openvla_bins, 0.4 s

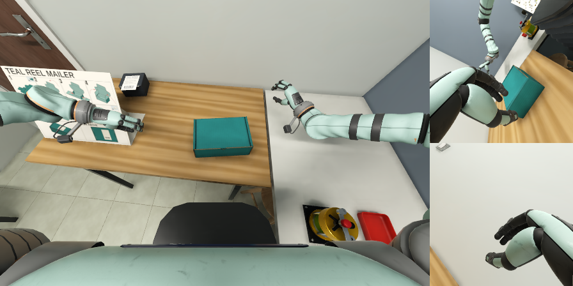R 240 -197 570, -35 -36 87, -24 -86 -45, 24, tips 13 21 104, 18 58 105, 4 58 105. L -266 -46 478, 37 28 88, -93 11 36, 27, tips 13 -19 105, 18 -59 105, 3 -59 105. Base. Head 0 53. Camera 581, 0 -50 -87

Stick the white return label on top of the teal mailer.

129 128 128 128 127 128 78 128 128 128 128 128 128 128 128 128 130 127 127 128 128 126 86 128 128 128 128 128 128 128 128 128 141 163 142 128 128
